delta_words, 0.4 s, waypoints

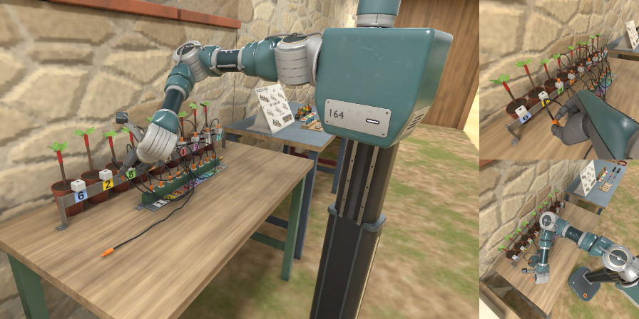R -320 362 773, -67 74 2, 4 0 100, 1, tips 15 36 124, 16 59 125, 7 45 62, -11 43 56, -22 41 51. Base. Camera 558, 2 37 93, 100 -6 0

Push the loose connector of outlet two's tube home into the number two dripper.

R left 48 down 11 away 73 tipaway 1 cw 7 tipleft 10 close 1t502511496i501489496m500500500r500500500l500500500 B500500500
